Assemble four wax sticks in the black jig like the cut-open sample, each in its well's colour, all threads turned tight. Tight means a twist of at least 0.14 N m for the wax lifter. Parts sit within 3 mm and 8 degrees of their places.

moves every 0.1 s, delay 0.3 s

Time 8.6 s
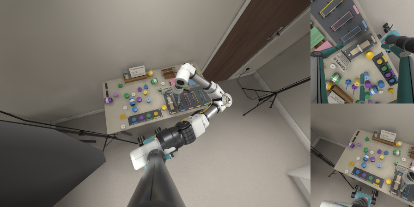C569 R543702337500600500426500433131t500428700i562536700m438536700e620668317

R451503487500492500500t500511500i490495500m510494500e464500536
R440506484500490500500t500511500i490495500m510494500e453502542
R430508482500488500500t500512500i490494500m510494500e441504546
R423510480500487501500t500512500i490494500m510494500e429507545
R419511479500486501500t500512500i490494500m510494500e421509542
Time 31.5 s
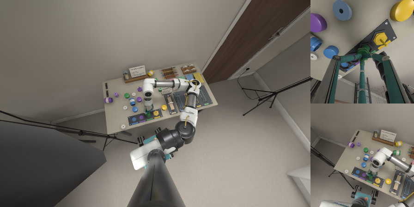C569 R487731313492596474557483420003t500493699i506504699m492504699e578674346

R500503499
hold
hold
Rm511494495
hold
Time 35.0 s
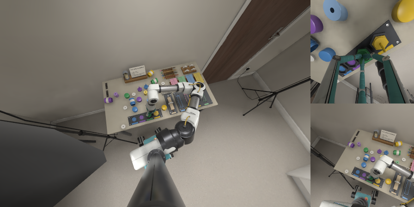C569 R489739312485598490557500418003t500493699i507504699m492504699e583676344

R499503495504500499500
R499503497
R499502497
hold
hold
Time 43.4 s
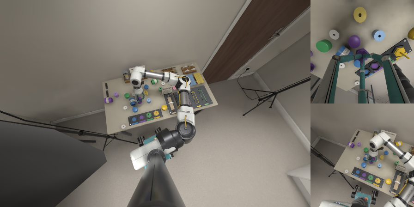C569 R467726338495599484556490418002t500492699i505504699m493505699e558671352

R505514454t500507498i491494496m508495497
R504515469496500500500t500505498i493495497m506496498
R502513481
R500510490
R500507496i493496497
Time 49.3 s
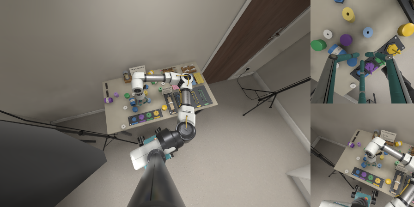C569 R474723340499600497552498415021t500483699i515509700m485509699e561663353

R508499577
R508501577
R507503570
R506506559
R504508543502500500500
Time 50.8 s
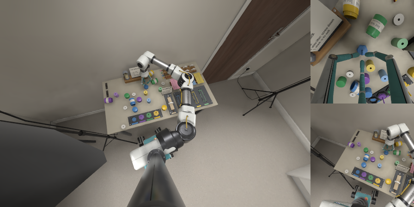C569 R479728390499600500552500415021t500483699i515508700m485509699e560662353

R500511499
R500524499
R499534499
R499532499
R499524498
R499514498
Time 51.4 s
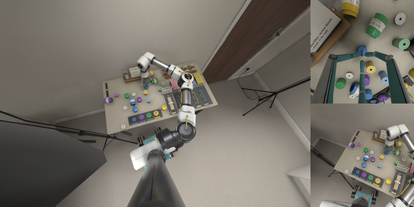C569 R479732391499600500552500415021t500483699i515508700m485509699e560663353

R500508498
hold
hold
hold
R499499499
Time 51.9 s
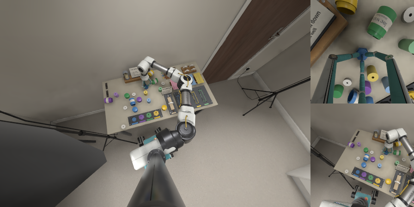C569 R479742390499600500552500415021t500483699i515508700m485509699e560668352

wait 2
Rt500505500i496498500m504498500
hold
Rt500505500i496498500m504498500
Rt500505500i496497500m504498500
Rt500505500i496497500m504498500
Rt500505500i496497500m504498500
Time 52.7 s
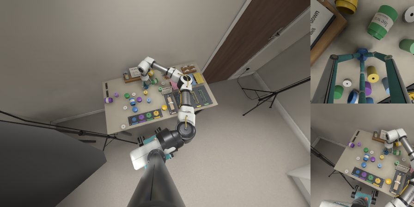C569 R479742391499600500552500415014t500487699i512507700m488507699e560668352

Rt500505500i495498500m504498500
Rt500502499i497498499m502498499
Rt500505497i492495496m508495496
Rt500507496i489493494m511494495
R500494498t500508497i489494495
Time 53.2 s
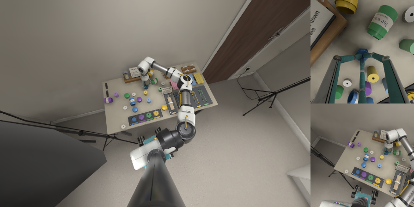C569 R479742391499600500552500415004t500493700i508505700m492505700e560668352

R500486498500499500500i490495496m510495496
R499472496499498500500t500507498
R497459491497496500500
R493453477496495501500
R486455457495493501500
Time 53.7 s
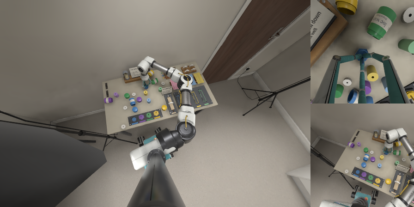C569 R479739390499600499553500415002t500494699i507504699m492504699e560667352

R482466439494493502500
R478478427494492502500
R477488421494492502500e496503500
R476494419493492502500
R476496418493492502500
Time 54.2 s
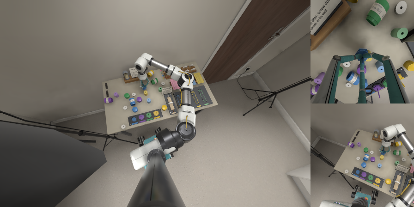C569 R475724376498600494559496420002t500494699i507504699m493504699e560662353

R476497418493492502500
R476499419493492503500
R476502419494492503500
R476508420494492503500
R477515421494492503500
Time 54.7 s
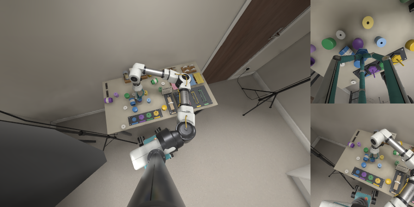C569 R464722340496599484569492428002t500494699i507504699m493504699e554666353

R478521428494493503500
R482523439494494503500
R487521454495495502500
R492519469497496502500
R495515481
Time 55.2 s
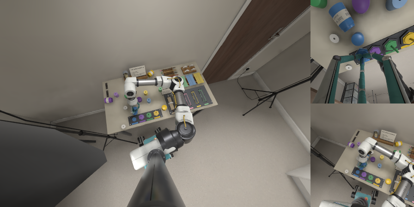C569 R456728312494597477576490436002t500494699i507504699m493504699e545672353

R497512491499499501500
R499508495
hold
hold
R499500499
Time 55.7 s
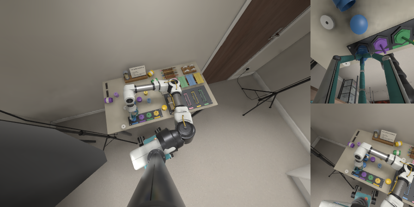C569 R453735302493596473579489440002t500494699i507504699m493504699e541679351

hold
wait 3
R499500499502503500500
R499500499503505500500
R499500498504507501500
R500499497504508501500
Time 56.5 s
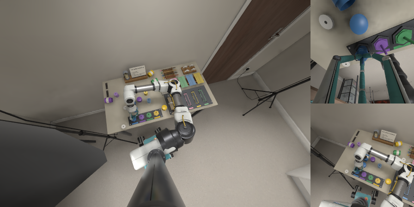C569 R453736302493596473579489440002t500494699i507504699m493504699e541680351

R501501497504506500500
R500503498
R500504498
R499504499
R500503499
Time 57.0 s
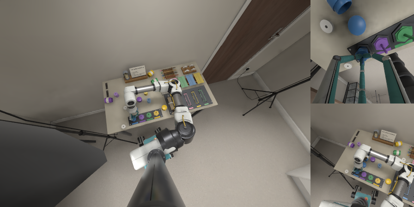C569 R453736302490597478573492432002t500494699i507504699m493504699e541679351

R500502500t500506498i489496496m511496496
R500501501
R500500502
R501500503
R501500503501500500500
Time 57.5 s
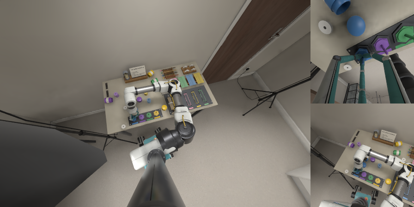C569 R453738302490597479573493432002t500494699i507504699m493505699e541680351

R500500499506500499500
R498500495511500497500
R497501491515500496500
R497502490516500496500
R497503490516500496500
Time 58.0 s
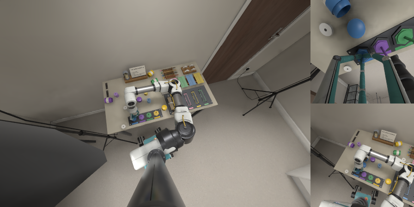C569 R453738303491598484573495432002t500494699i507504699m493505699e539678351

R497503491514500496500t500504498i491495496m508495496
R498504493510500497500t500503499i492496497m507496497
R498504495
R499504496m508496497
R499504497t500504499i490495496m509495497
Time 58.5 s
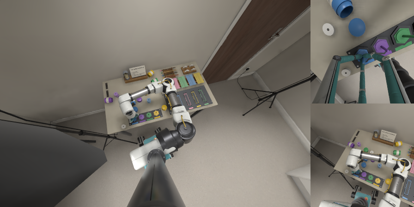C569 R453739301496600503573505432002t500494698i507504699m492505699e529675351

Rt500505499i488494496
R499503498i488494495m509494497
R499499499t500505498
hold
hold
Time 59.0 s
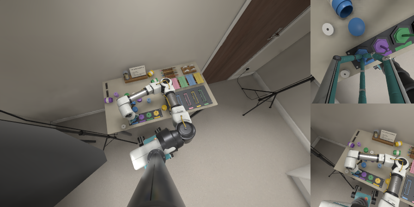C569 R453740301497600506573506432002t500494699i508505700m493505698e525674350

hold
hold
hold
R498497499
R498493499
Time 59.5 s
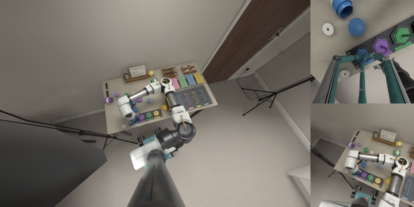C569 R453740301497600506573506432002t500494699i508504699m493505699e525674350

R499490499
R500490499
R500492498i488495495m510496496
R500494498
hold
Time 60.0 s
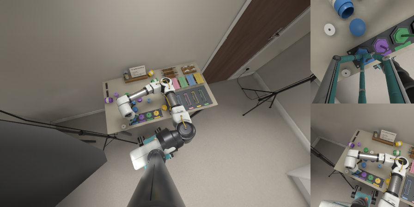C569 R453738301497600506573506432002t500494699i507504699m493504699e525674350

R499497499
hold
hold
hold
hold
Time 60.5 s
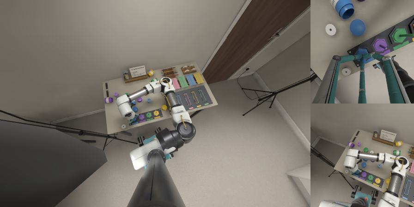C569 R453736301497600505573506432002t500494699i507504699m493504699e525672350

R500498499496500501500
R500497499492499502500
R501497501489499502500
R502498503488499502500
R501500505487499502500
R501500506487499502500
R500501506487499503500
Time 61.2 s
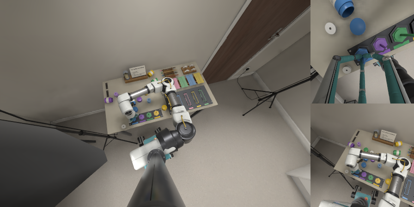C569 R453736301496600499573502432002t500494699i507504699m493504699e529674351

R500501505488499503500
R500502503491499502500
R500503501
R499504499
R499505499
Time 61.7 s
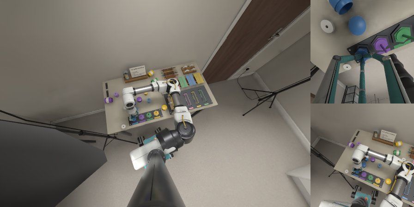C569 R453736302493598481574493434002t500494699i507504699m493504699e539678351

hold
R500502500
R501501501
R501500502
R501500503
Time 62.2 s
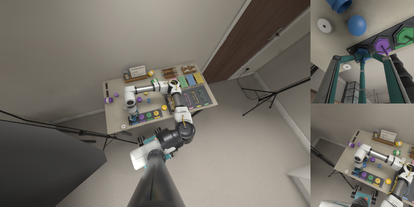C569 R453738302492597476575490434002t500494699i507504699m493504699e541680350

R500499503501500500500
R499500499506500498500
R498501495511500497500
R497502491515500496500
R497502490517500496500
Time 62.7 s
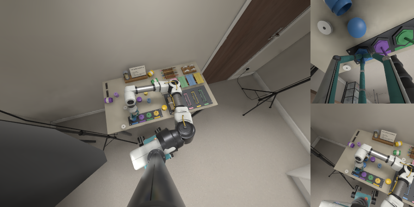C569 R453738303492597476575490434002t500494699i507504699m493504699e541681350

R497503491516500496500
R497503492514500496500
R498504493510500497500
R499504495
R499504497t500504499i489493495m511496496
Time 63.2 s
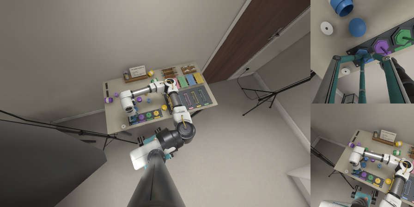C569 R453739302497600496575500433002t500494698i507505699m492505699e529676351

R500504498
hold
R500499499
R499499500
hold
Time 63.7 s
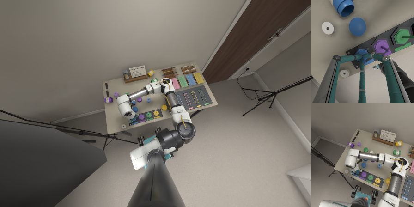C569 R453740301499600503575503434002t500494698i507505699m493505698e525675350

hold
hold
hold
hold
R500502500
hold
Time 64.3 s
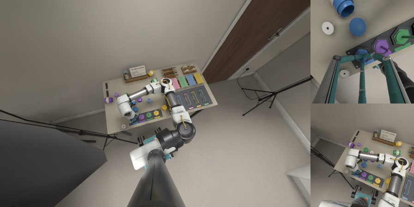C569 R453740301499600503575503434002t500494699i507504699m493505698e525675350

hold
R500502500
hold
hold
R500500499
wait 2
R499499500
R498500499i489493496m511497497
R499502499
hold
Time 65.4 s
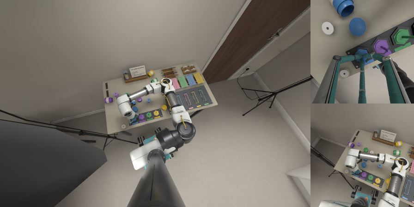C569 R453740301499600503575503434002t500494699i507504699m492505698e526675350

hold
R499502499
R498501499
R498500501
R499500501
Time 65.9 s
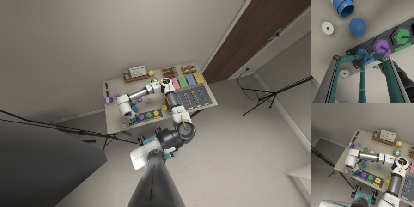C569 R453740301499600503575503434002t500494699i507505699m493505699e525675350

R500500501
R501499500
hold
R501499500
hold
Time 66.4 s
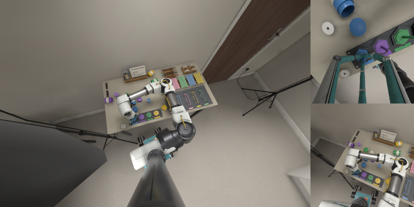C569 R453740302499600503575503434002t500495699i507505699m492505699e526675350

R501500499
R501501499
R500502498
hold
R499502499
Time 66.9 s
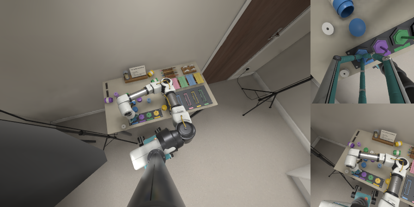C569 R453740301499600503575503434002t500494699i507504699m493506699e526675350

hold
R499502500
hold
R499502499
R499502499
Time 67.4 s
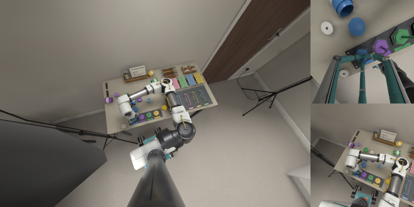C569 R453740301499600503575503434002t500495699i507505699m493506699e526675350

R499503499
R499503499
R499504499
hold
R499503498
R500502498i488494495m510495496
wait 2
R499501499
R499500499
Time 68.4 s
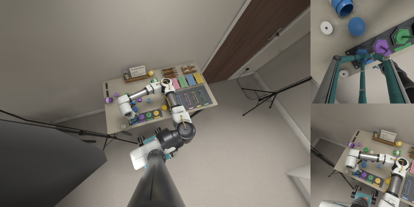C569 R453741301499600503575503434002t500494699i507504699m493505698e526675350

R500500498
hold
R498499498
Ri487495495
hold
R499499499
hold
R498501499
R499502499
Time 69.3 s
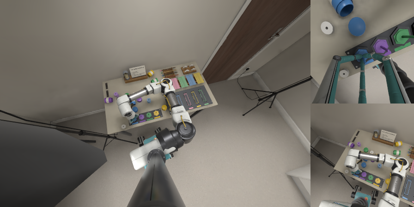C569 R453740301499600503575503434002t500494699i507504699m493505698e525675350

hold
hold
R498502500
R498501500
R500500500
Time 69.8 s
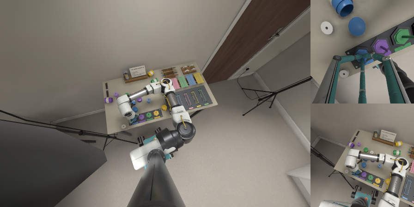C569 R453741301499600503575503434002t500495699i507504699m493506698e525675350

Ri487495495m509494497
hold
R501499499
hold
R500501499i486495495m511494496
R501502499
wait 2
R500502499
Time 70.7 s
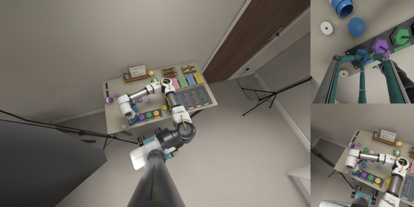C569 R453741301499600503575503434002t500494699i506505699m492505699e526675350

R500501498
R501500497
hold
R499499497
R499498497
R499499498
R500501499
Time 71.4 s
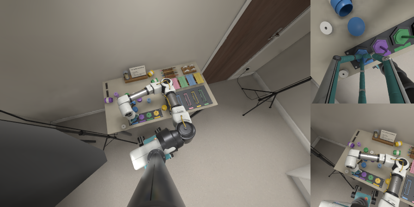C569 R454741301499600503575503434002t500494699i506504699m492504699e526675350

R500502499
R500503499
R500504499
R500503498i488496495m512496496
hold
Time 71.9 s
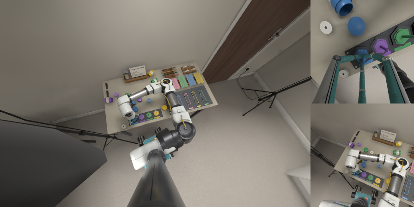C569 R454741301499600503575503434002t500493699i506504699m492504699e526676350

R500501498
R500502498
hold
R500502498
R499503499
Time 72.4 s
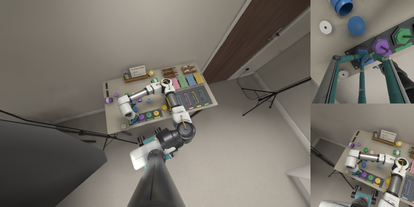C569 R454742301499600503575503434002t500492699i506503699m492504699e526676350

hold
R500504499
R500503499
R500503499501499500500
R499502499t500506498i489498496m510496496
R499499499500500500500
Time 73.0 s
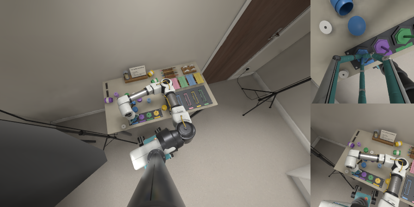C569 R453742301499600503575503434002t500493699i506503698m492504699e526676350

hold
hold
hold
hold
Ri490498497m509496497
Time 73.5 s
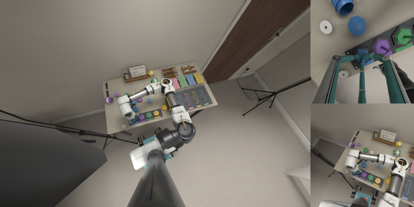C569 R453742301499600503575503434002t500493699i507503698m492504699e526676350

Rt500502499i496499499m504498499
Rt500499500i501500500m499500500
Ri501501500m499501500
Rt500498500i501501500m499501500
Rt500498500i502501500m498501500
Rt500495500i504502500m496502500
Rt500489500i509506500m491505500
Rt500484500i513508500m487508500
Rt500482501i516510501m484510501
Rm489507501
Rt500493500
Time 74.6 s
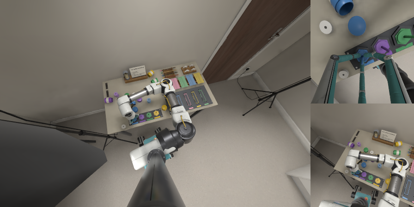C569 R453742301499600503575503434016t500485699i513506699m486507699e526676350

hold
hold
hold
R500493499500499500500
R500484499500496500500
R501470500500492500500
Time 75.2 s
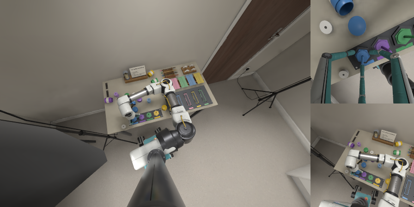C569 R453742301499600503575503434053t500466699i528516700m471517700e526676350

R503459503500487499500
R513456516500482499500
R524460532500478499500
R535469547500476499500
R542478556500475499500
